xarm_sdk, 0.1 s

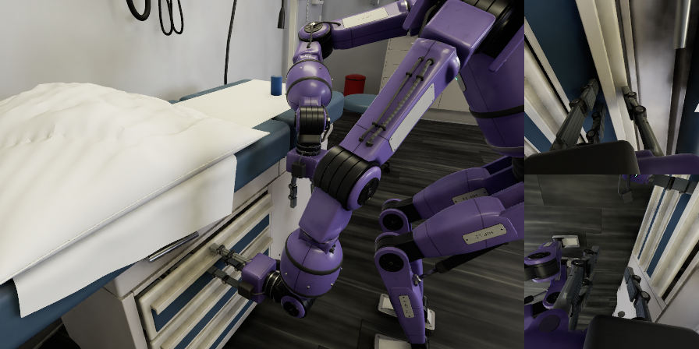R 388 190 201, 0 0 -100, 98 -17 0, 54. L 570 376 95, 98 -18 1, -1 0 100, 40. Camera 207 924 693, 34 -81 -47, -92 -39 0
right.set_servo_cartesian([388.0, 190.4, 200.7, -179.8, -0.1, 80.0])
right.set_gripper_position(359)
left.set_servo_cartesian([570.2, 375.8, 95.0, 89.6, -0.1, 79.8])
left.set_gripper_position(267)

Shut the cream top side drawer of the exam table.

left.set_servo_cartesian([568.4, 375.0, 93.1, 89.9, 0.0, 79.7])
left.set_gripper_position(349)
